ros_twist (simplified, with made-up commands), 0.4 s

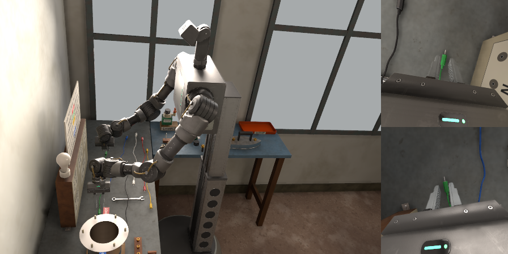R 512 -277 47, -1 -45 -89, -100 2 0, 22. L 517 210 47, -2 46 -89, 100 5 0, 22. Base. Camera 401 1463 1317, -20 -83 -52, -98 16 12

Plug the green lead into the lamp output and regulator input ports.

right_twist: {linear: {x: 0.000, y: 0.000, z: -0.005}, angular: {x: 0.00, y: 0.00, z: 0.00}}
right_gripper: {position: 0.022}
left_twist: {linear: {x: 0.001, y: 0.000, z: -0.003}, angular: {x: 0.00, y: 0.00, z: 0.00}}
left_gripper: {position: 0.022}
cmd_vel: {linear: {x: 0.000, y: 0.000}, angular: {z: 0.000}}
